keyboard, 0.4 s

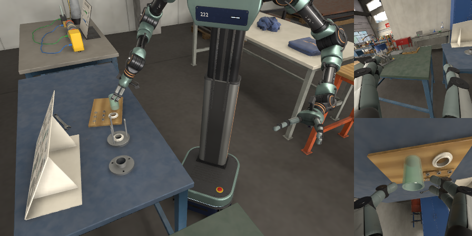R -339 714 1159, -58 82 -2, 4 0 -100, 65, tips 0 -41 140, 12 41 142, -12 41 142. L 421 561 661, -71 7 -71, -66 28 69, 126, tips 0 75 145, 12 -74 147, -12 -74 147. Base. Camera 808, 0 60 80, 100 0 0

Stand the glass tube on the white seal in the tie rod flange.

R> a14 f18 s1
